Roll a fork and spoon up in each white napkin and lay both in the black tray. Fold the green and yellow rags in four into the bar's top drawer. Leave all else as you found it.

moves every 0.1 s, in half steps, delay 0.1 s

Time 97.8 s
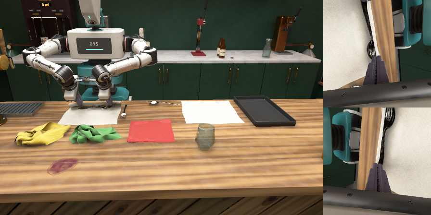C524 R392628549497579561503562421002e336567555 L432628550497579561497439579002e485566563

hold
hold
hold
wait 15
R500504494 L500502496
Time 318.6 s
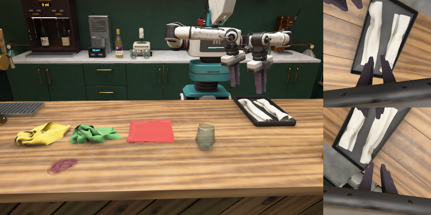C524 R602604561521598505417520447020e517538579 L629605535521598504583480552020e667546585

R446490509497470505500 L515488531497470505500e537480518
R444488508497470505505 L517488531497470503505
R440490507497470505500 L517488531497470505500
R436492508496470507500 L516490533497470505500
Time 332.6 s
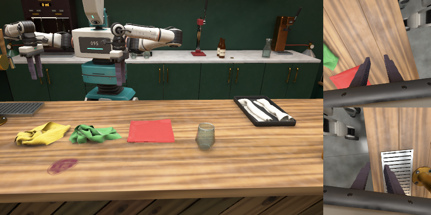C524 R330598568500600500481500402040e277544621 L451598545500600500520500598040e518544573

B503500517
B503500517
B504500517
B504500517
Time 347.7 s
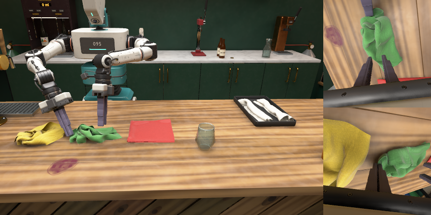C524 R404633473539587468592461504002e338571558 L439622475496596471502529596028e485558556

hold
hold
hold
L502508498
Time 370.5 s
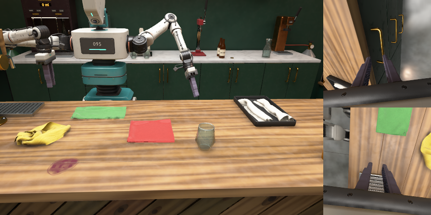C524 R358602546500600500504500400029e293548581 L558638603527585454496549587035e516531684

L500544502488498496500e499564530
L502546500490496496500e499566526
L502546500490496494500e499562520
L500546498488498494500e498558516
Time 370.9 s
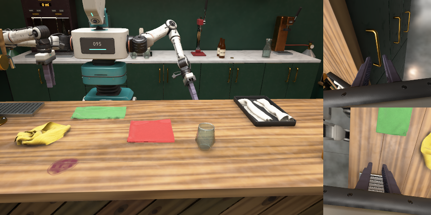C524 R358602546500600500504500400029e293549581 L558648604531578446496558581035e515543690

L500540498490498496500e498550512
L498524498e500526506
Le502504500
L500500500500500500500
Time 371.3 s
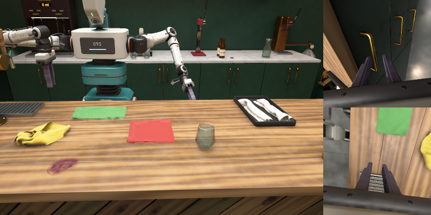C524 R358602546500600500504500400029e293548581 L558657604534573441496564577035e515554693

hold
hold
L506506488500500500540
L513512474500502500540
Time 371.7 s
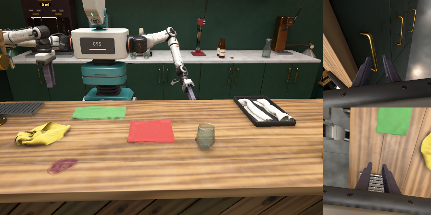C524 R358602546500600500504500400029e293548581 L558657604534573441496564577035e515554693

L515516468500502500540
L515518472500500498540
L513524476500500498540
L511526476500500500540
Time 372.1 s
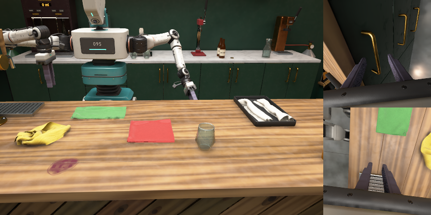C524 R358602546500600500504500400029e293548581 L561660598534573440497564577074e520558689

L500500496500500500494
L502492482
hold
hold
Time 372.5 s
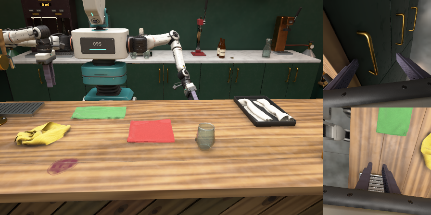C524 R358602547500600500504500400029e293548581 L561661599534573441497564577104e520559689

hold
L502500498500500500460
L502500498500500500460
L500500500500498500464
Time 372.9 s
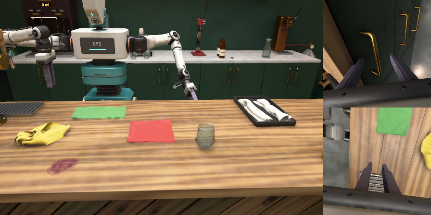C524 R358602546500600500504500400029e293548581 L561661597533573440498564577066e521559688

hold
L500500502500500500500
hold
hold
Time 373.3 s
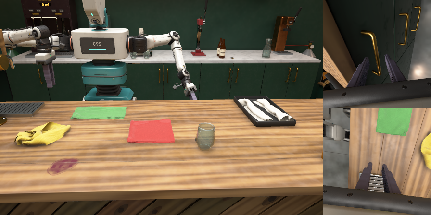C524 R358602546500600500504500400029e293548581 L561661597534573440497564576039e521560688

hold
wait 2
L504512490
L507522480500500502500
L508518482
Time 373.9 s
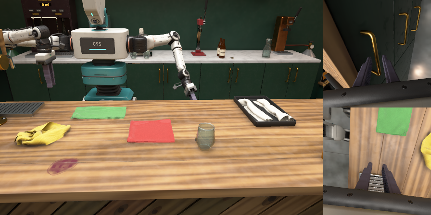C524 R358602546500600500504500400029e293548581 L562662596534573440497564576030e521561688

L506512492
hold
hold
hold
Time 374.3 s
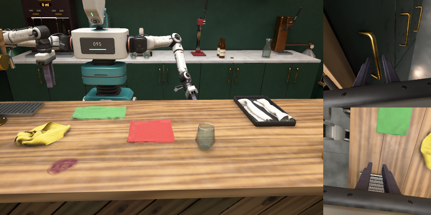C524 R358602546500600500504500400029e293548581 L563665594533573440497564577030e524563685

L500500500500500500470
hold
hold
hold
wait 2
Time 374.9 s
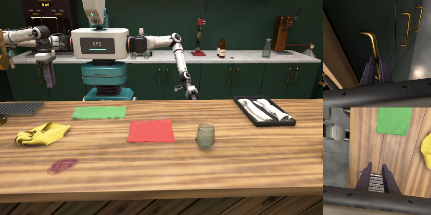C524 R358602546500600500504500400029e293548581 L563665593533573440496564576012e524563685

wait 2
L500500502
L500500506
L500500512
L501500520
L499500528
L499500540
L497500550
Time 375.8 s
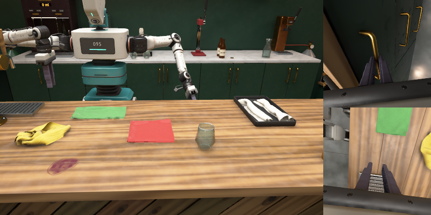C524 R358603546500600500504500400029e293548581 L563665595533573440497565576012e522563687

L497500552
L497500550
L497500550502496502500
L499500536502498500500
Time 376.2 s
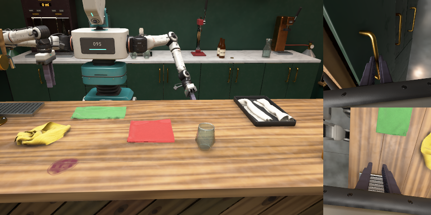C524 R358602546500600500504500400029e293548581 L562665605533573439496565576012e516561692

L500500514502500498500
L500500502
hold
hold
Re500500500 L500500506502500498500e508488494
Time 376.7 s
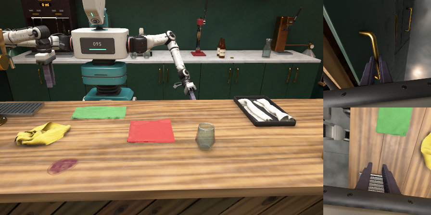C524 R358602546500600500504500400029e293548581 L562665610533573440496564576012e514560694

L498500512504500498500
L499500524506500498500
L499500532508500500500e502476496
L497500538510500500500e504466494
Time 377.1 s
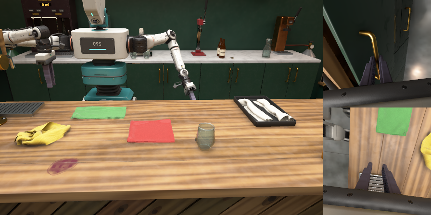C524 R358602546500600500504500400029e293548581 L562665612533574441496563577012e514558694

L497500542510500500500e504466492
L497500548512500500500e504460492
L495502554512500500500e506460488
L496502558514500500500e506458488
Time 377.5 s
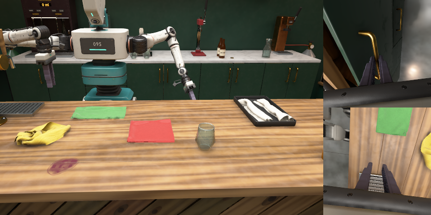C524 R358602546500600500504500400029e293548581 L562665620533578446496558581012e514552693

L496502560514500500500e508456484
L496502562514500500500e511456480
L496502562514502502500e515456474
L496502562516502502500e523454465
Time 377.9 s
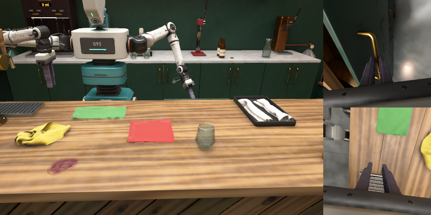C524 R358602546500600500504500400029e293548581 L561665632534581453496551586012e514544691

L496502558516500502500e523460463
L495502556514500502500e519470467
L495502554514502502500e521470463
L495502550514500502500e521476463
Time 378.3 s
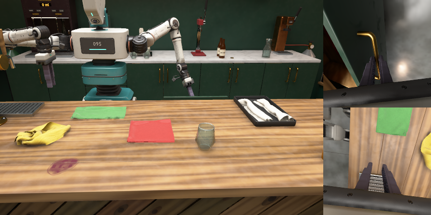C524 R358603546500600500504500400029e293548581 L561665643533586460496544590012e519536684

L495502546512500500500e521482465
L495502544510500500500e521486465
L495502540510502502500e521490467
L497502536510502502500e513492478
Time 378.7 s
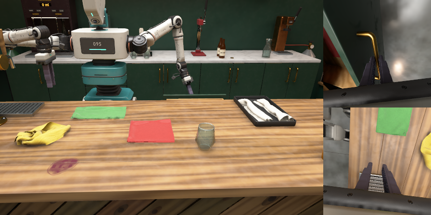C524 R358602546500600500504500400029e293549581 L560665652533588466495538593012e524531676

L497502532510500502500
L497502526508500500500
L497502522506500500500
L496502516506500500500e494500508
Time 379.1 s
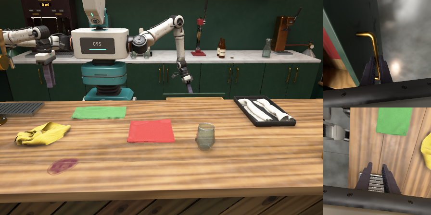C524 R358602546500600500504500400029e293548581 L560665658532590470495533594012e525530673

L496502514e490500512
Le494500506
hold
hold
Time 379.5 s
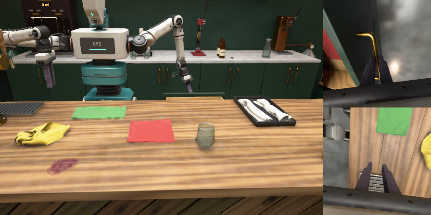C524 R358603546500600500504500400029e293549581 L560665660533590471495532595012e524530675

hold
E508501
E532502
E565504
E597506
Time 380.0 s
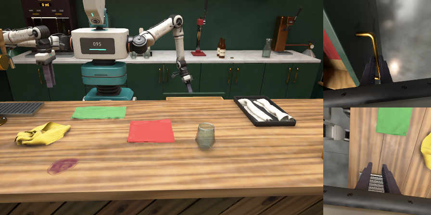C524 R358602546500600500504500400029e293549581 L560665660533590471495532595012e524530675

E617508
E622508
E609508
E581506
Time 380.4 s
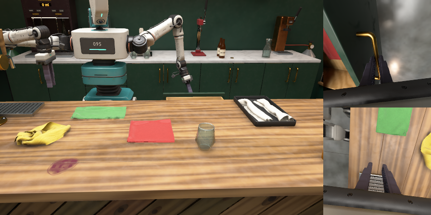C524 R358602546500600500504500400029e293549581 L560665660533590472495532595012e524530675

hold
hold
hold
hold
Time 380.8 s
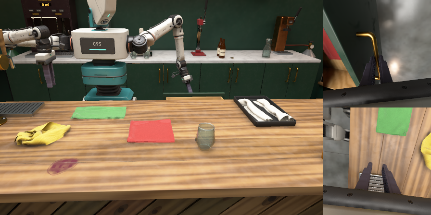C524 R358602546500600500504500400029e293549581 L560665660533590472495532595012e524530675

hold
hold
hold
L500500500500500500500
hold
hold
hold
L500500500500500500518
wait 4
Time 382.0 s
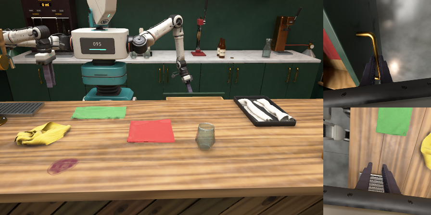C524 R358602546500600500504500400029e293549581 L560665660533590472495532595012e524530675

hold
L500500500
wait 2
L489482509501500501500e501482484
L479462519e503462465
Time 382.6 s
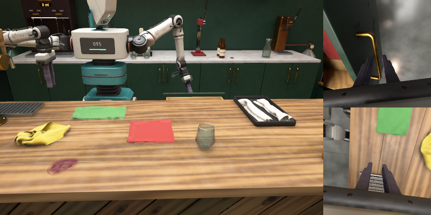C524 R358602546500600500504500400029e293549581 L560664661533590472495531595030e524530675

L482454516500502500500e505460457
L489456509500500500504e503464456
L496454504501494499500e500462456
L503452500501486496508e495460456
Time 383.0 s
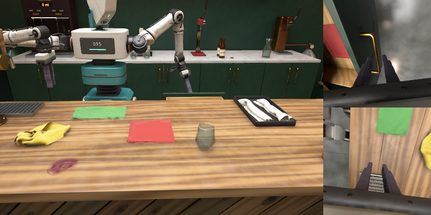C524 R358603546500600500504500400029e293549581 L556654664533591473495530595030e524522666

L506454497500484494500e493464458
L508458491500484494500e495468453
L519460477500484492500e500472445
L529466458498484490500e507480435
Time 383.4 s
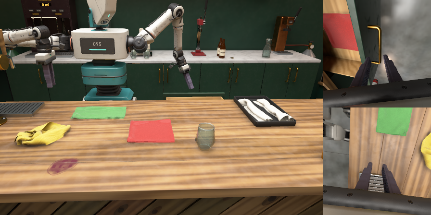C524 R358602546500600500504500400029e293549581 L558644662539589478484530594038e523513656

L537472441495484490500e512488423
L539480432494484489500e509492429
L534486435494486492500e500492459
L528488441491490495500e494490483
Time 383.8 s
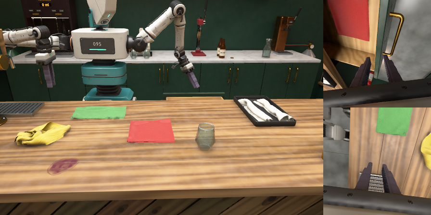C524 R358602546500600500504500400029e293549581 L566639649548585481475534591038e525510640

L527490446489492495500e494494492
L525492447487490496500e496496493
L524494446489490497500
L523494447489492497500
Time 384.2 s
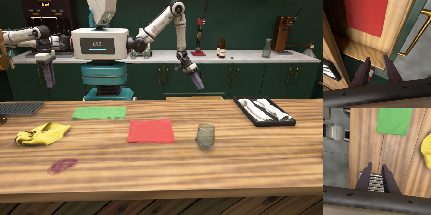C524 R358602546500600500504500400029e293549581 L571636637553582478469542585038e524508637

L520496450490492496500
L517496456490490496500
L509498473
hold
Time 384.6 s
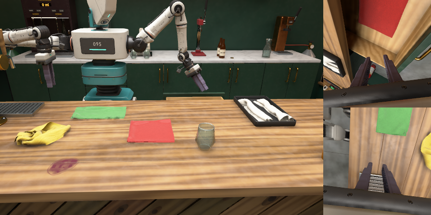C524 R358602546500600500504500400029e293549581 L576636626556579476465549580038e524509634

hold
hold
L501492470496496502500
L501482441493492502500
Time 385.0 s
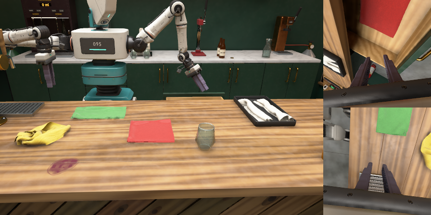C524 R358602546500600500504500400029e293549581 L576635626556579476464549579038e524509634

L500478431493490502500
L498480432493490504500e481482459
L498480435492490503500
L498480438492490503500
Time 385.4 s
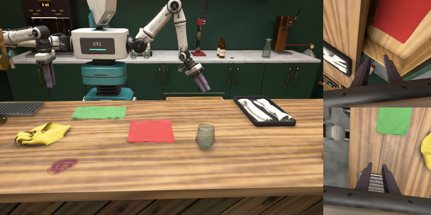C524 R358602546500600500504500400029e293549581 L576631610556579476457553574038e520505627

L496482438492490503500
L496482438492490503500
L494484442492492503500
L494486445492492503500e485492486
